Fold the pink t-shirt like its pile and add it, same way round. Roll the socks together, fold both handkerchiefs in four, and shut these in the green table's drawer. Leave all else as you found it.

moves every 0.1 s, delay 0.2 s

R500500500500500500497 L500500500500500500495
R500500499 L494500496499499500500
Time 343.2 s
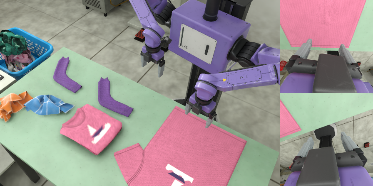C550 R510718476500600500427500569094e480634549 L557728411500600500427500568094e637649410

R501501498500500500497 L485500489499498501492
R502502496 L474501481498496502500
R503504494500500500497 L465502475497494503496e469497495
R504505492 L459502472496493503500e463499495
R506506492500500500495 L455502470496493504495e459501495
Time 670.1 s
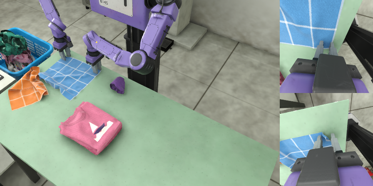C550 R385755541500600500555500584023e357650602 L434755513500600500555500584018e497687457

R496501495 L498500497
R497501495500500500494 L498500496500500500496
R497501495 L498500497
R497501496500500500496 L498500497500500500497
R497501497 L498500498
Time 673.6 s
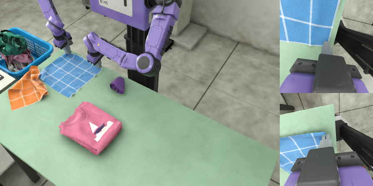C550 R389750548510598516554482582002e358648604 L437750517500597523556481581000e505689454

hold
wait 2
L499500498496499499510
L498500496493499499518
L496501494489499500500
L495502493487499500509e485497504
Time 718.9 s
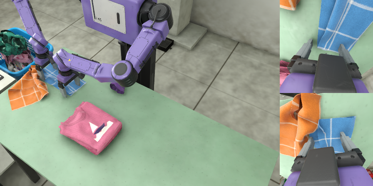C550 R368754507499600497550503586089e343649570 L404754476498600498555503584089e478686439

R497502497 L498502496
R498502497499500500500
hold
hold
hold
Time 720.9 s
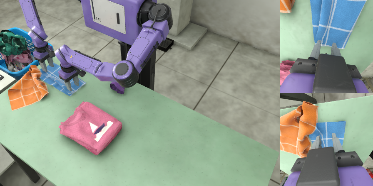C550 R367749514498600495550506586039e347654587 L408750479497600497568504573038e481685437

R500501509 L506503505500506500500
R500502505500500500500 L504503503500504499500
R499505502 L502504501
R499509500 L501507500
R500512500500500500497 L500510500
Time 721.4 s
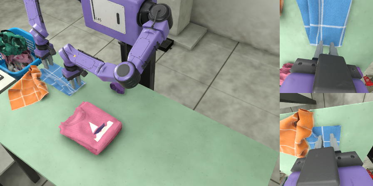C550 R367750517497600495550506586026e350658594 L410751481497600498575504566024e482686437

R501513500 L500510500
R501512500 L500509500
R500508500 Le503506502
L500503500500500501497
hold
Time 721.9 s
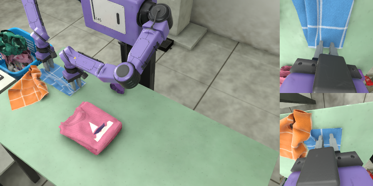C550 R367755517497600495550506586023e347655588 L410755481498600498575503566024e482687437

hold
hold
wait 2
R499502499500500500506 L499502499500500500506
R499502498500500499510 L498502498500500500510
R498503498501500499500 L498503498
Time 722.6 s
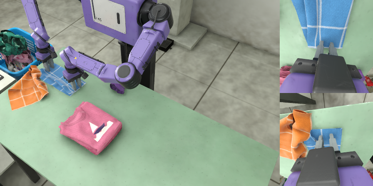C550 R367755517497600495550506586023e347655587 L411755481497600498575504566023e482688438

R498503498501500499504 L497503497500499500504
R497502497 L497503496
R497502497500500499505 L497503496500500500504
R497502496 L497502496
R498502497500501500504 L497502497500500500503
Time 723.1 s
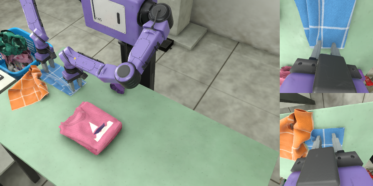C550 R366755516498600497550504587042e346653584 L410755481498600498574503567039e482688438

R498502496 L497502497
R498502497499500500504 L497503497500500500504
R497502496 L497502497
R497502497499500500500 L498502497
hold
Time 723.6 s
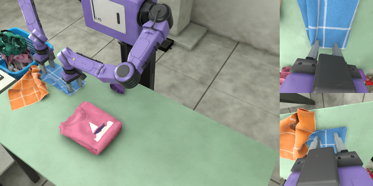C550 R366755515498600497550503586051e346652583 L409755480498600499575502566046e481688438

hold
R499502499
hold
L499502499
R499502499499500500504
L499502499498500501500
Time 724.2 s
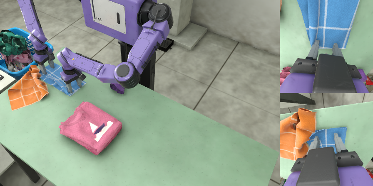C550 R365755515498600497550503586051e345652582 L408755479498600499575502566046e481688438

R498502498499500500505 L499502499497500502503
R498502497 L499501499496500504500
R498502497499500501504 L499501499496500504500
R497502496e500504500 L498501498496500504500
R497502496498500501504e500503503 L498501498496499504504
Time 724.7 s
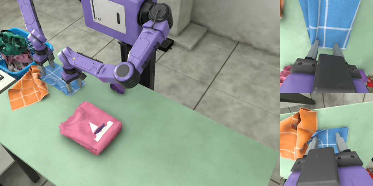C550 R365754514498600497550504586064e345651581 L408754479495600496575507566049e482687438

R497502496 L498500498496499505500
R497502497498500500504 L499501498496500505500
R498502497 L499501498496500504500e504503499
R498502497499500500505 L498501498496500504505
R497502496 L498501498497500504500
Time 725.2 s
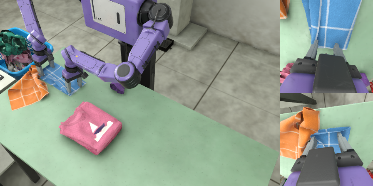C550 R364754513498600496550505586072e345652581 L408753479489599490574515566053e482687437

R497502497499500501497 L498501498497500503500
hold
hold
hold
hold
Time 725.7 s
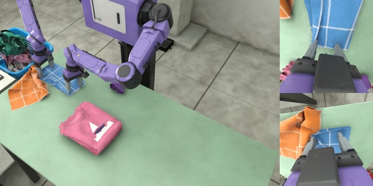C550 R364754512497600496550505586074e345651580 L407753478486598487573519565058e483687437

hold
R498502498499500500505 L498503499501500500505
R498502498499500500507 L497503498502500498510
R498502498 L497504497503500497500
R498502498 L497505496504500496506
L496504496504500496500
R498502497499500500505 L496505496503500496505
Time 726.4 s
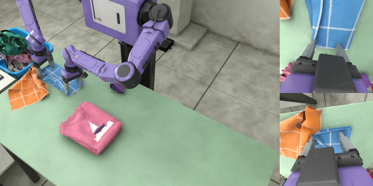C550 R363754512498600496550505586081e345651579 L407753478489599491574514566074e482687437

R498502497 L496504496502500497500
R498502497 L496504496502500498505
L496503495
R498502498499500501503 L496503495501500499504
R498502498 L496503496501500499500
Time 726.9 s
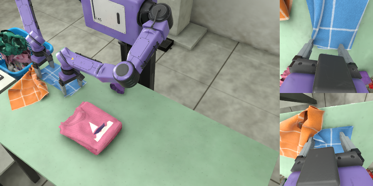C550 R363754511498600496550504586086e345651578 L405754477495600496575507566085e481687438

L496503496501500499505
L496503497e499504503
L497503497e500504502
R498502498 L498503498499499500500e500503502
hold
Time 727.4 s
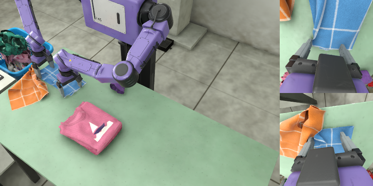C550 R363754511497600496550505586090e344650578 L404754476497600498575504566094e480687439

hold
R499502499
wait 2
R499496499 L499497498
R499489499 L499491498
R499481499 L498483498
